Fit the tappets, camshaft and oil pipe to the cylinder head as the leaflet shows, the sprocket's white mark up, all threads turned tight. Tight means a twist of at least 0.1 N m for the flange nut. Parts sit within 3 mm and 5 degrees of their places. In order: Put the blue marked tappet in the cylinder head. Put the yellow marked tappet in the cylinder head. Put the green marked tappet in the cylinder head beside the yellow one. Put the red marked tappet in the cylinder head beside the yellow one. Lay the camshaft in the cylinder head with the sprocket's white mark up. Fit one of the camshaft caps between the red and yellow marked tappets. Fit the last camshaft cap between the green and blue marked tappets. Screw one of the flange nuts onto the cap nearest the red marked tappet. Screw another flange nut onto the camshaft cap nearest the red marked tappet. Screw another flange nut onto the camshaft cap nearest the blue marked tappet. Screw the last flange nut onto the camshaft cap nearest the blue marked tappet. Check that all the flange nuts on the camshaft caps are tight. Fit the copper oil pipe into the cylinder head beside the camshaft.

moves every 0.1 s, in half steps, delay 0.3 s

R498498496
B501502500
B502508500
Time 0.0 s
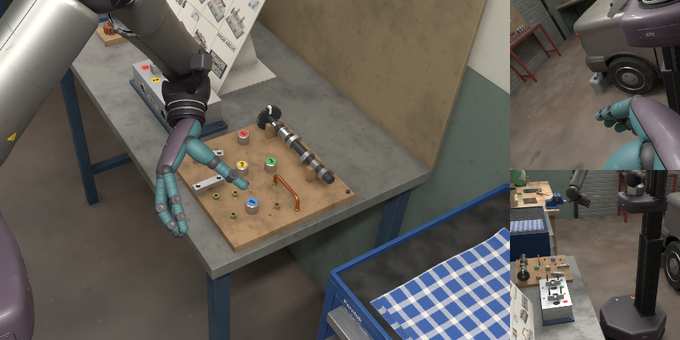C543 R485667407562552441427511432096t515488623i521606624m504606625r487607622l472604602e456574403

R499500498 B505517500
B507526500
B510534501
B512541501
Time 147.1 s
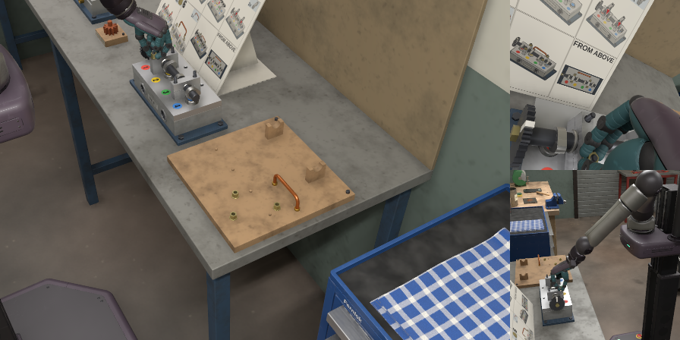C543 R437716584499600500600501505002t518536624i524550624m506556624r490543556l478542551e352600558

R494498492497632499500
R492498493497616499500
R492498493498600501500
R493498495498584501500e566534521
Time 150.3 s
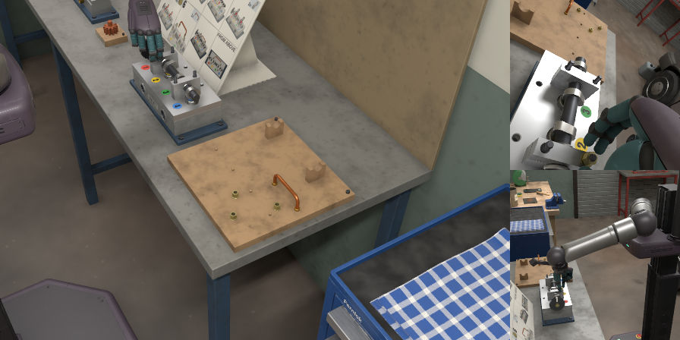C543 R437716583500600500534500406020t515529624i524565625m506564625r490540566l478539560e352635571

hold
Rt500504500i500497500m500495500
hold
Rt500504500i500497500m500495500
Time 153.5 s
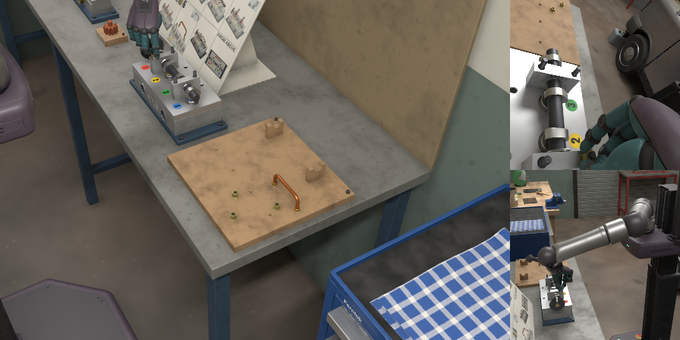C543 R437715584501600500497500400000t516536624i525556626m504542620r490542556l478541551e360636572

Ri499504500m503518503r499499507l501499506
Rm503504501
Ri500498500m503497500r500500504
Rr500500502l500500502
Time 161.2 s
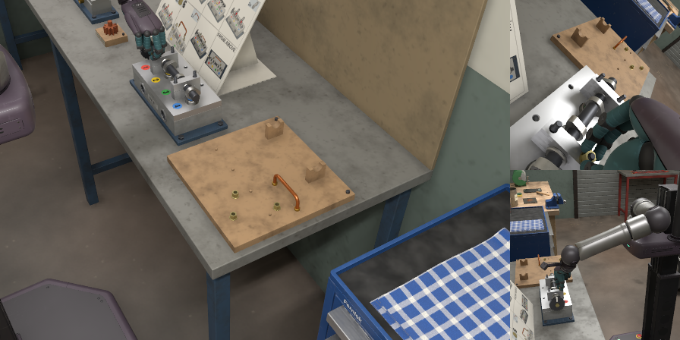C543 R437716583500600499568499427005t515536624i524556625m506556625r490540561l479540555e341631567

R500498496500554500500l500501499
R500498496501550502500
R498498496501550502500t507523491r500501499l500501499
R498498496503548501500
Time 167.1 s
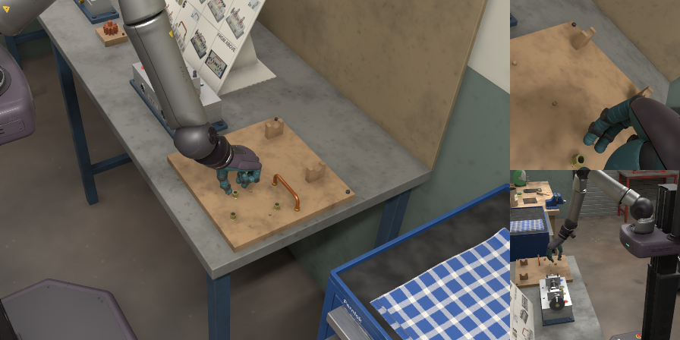C543 R492735487500600501572500569023t515528625i524566626m506566625r490541566l478539559e444604482

hold
Rt500506500i500494500m500495500
hold
Rt500506500i500494500m500495500
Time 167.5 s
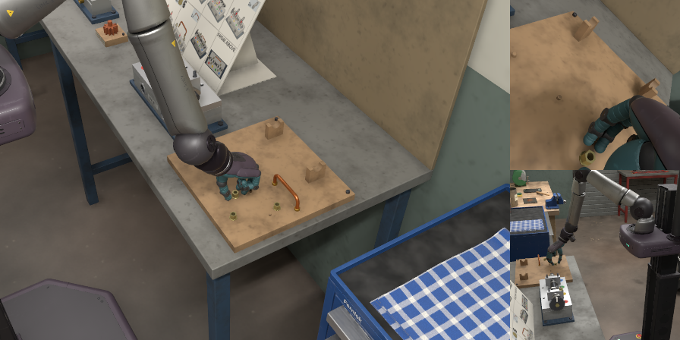C543 R491741487499600500575500566023t515528625i524566626m506566625r490541566l478539559e446607482

Rt500505500i500494500m500495500
Rt500505500i500494500m500495500
Ri499493500m500495500
Rt500503499i499498499m500499499
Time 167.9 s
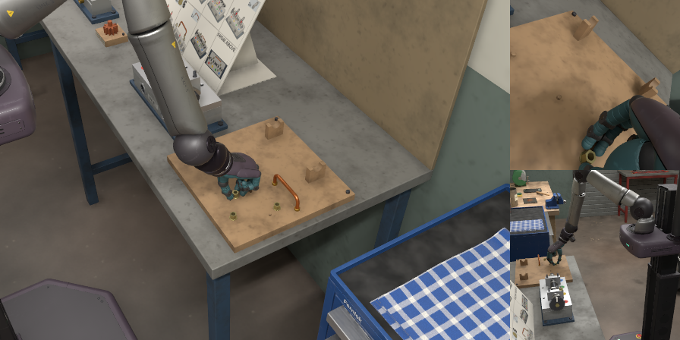C543 R492741487499600500575500566013t515533625i524561626m506562625r490541566l478539559e446607482

Rt501508497i499497498m500498498r500500498l501500499
Rt501513495i499496497m500497497r500500497l501500497
Rt501511496i499495498m500496498
R497498499i498494498m500495498r499500497l501500497
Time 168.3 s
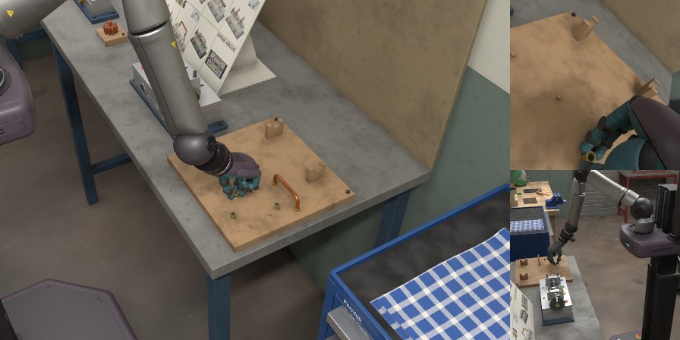C543 R492741487500600500575500566006t515535625i524556626m506557626r490541566l478539559e446607482

R497486499m500494498r499500497
R497476499r500500497l500500498
R498466501
R498468501r500501497l500501498
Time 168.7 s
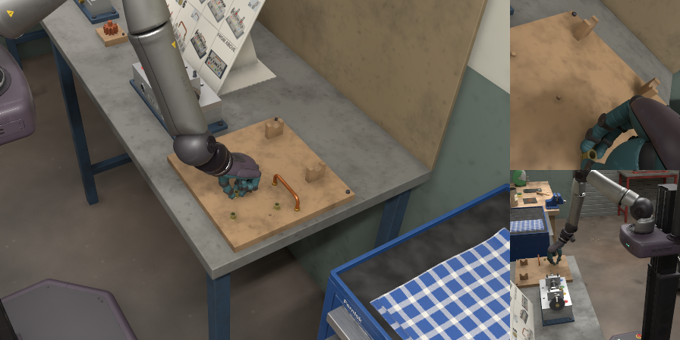C543 R492741487499600500575500566005t515538624i524557626m506558625r491541563l479539556e446607482

R498476501
R497486499
Ri499494498r500501498l500501498
hold
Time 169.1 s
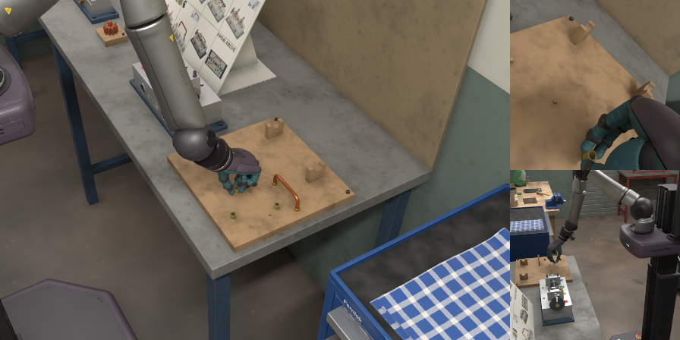C543 R492737487500600500575500566005t515537624i524557626m506558625r490541560l479540554e444604482

hold
Rr499501499l500501499
hold
R496498502
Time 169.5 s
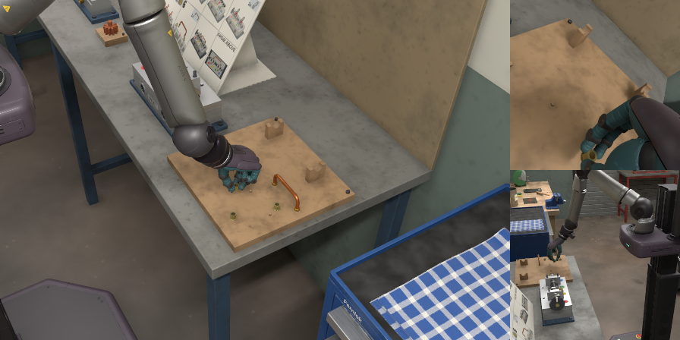C543 R492736487499600500575500566005t515537624i524556626m506558625r490542557l478541551e443603482

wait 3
R498498501
hold
hold
R493490513499488498500
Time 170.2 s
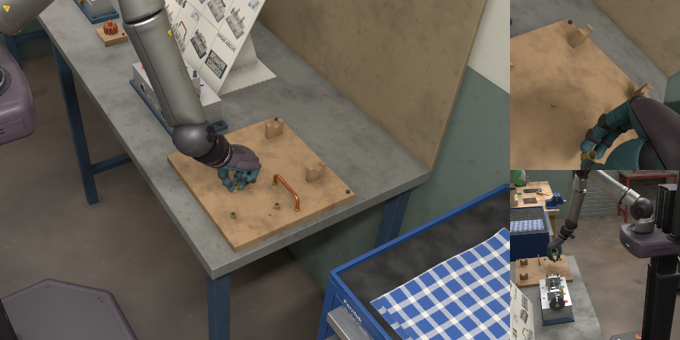C543 R491735487499600500575500566005t515537624i524556626m506558625r489543556l478542551e443603482

R486480529499474498500
R475466557500452500500
R464458585500434500500
R452452611500416500500
R445448628500406500500
R441446637500400500500
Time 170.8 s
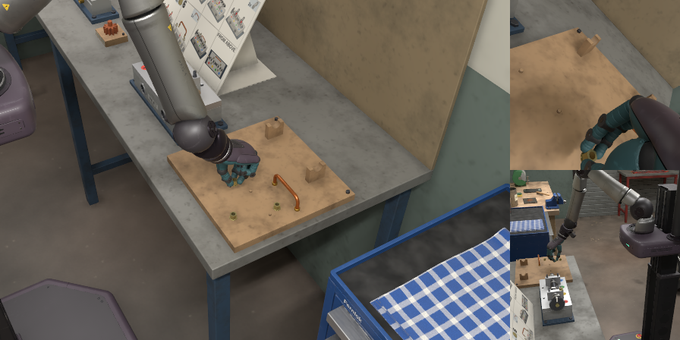C543 R491734489500600500570500571005t515537624i524556626m506558625r489543556l478542551e442601484

R438446640501398502500
R436448641501398502500
R436448641501398502500t502508498m499494497e472486579
R436448641500398500500e472492579
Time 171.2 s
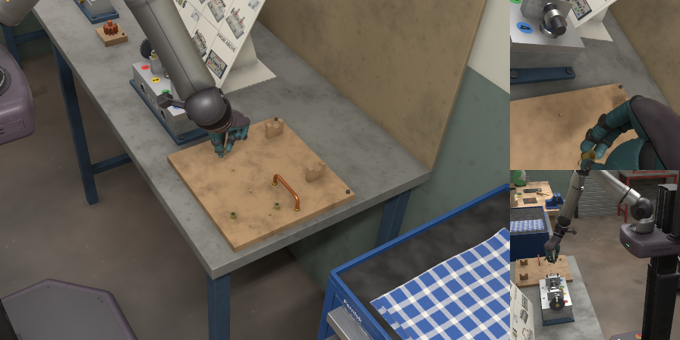C543 R483726509501600500528500596005t515537624i524556626m506558625r489543556l478542551e439597493

R439448642500398500500e470496580
R439448642500396500500e469502582
R439446642500396500500e469508585
R439448642500396500500t500509497e469516587
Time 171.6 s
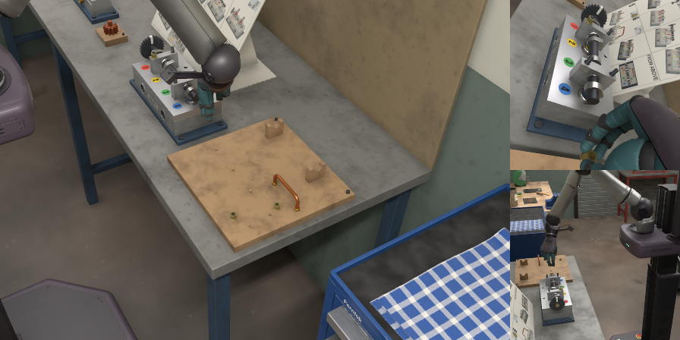C543 R474718531500600500475500597005t516537624i524556625m506557625r489543556l478542551e434594506

R439448642498398501500e470524588
R438454640498396501500e468534597
R441460637498396501500e453548617
R444470630500394500500e440564635
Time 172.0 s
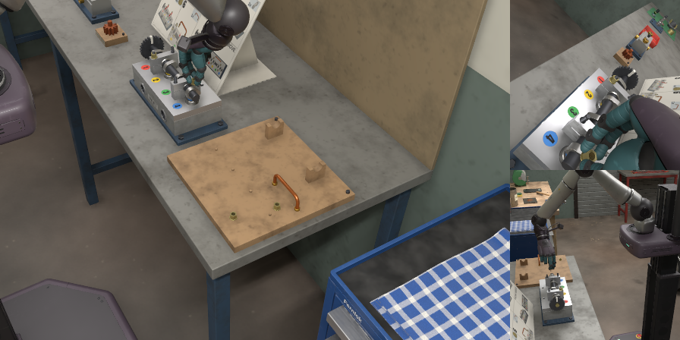C543 R465710552501600500428500569005t516537624i524556625m505557625r489543556l478542551e429594518

R447484622500394500500e436578632
R452506606500396500500e440592622
R460526585500402500500e448598606
R474540555500420500500e456590582
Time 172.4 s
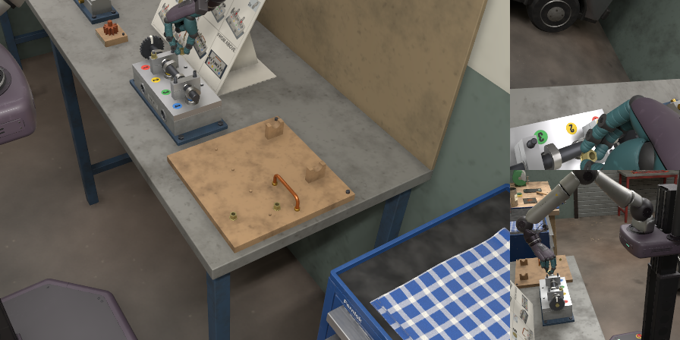C543 R456704574500600500402500521005t515537624i524556625m505557625r489543556l478542551e423600535

R484542530500440500500e470570557
R492532511500464500500e485546532
hold
hold
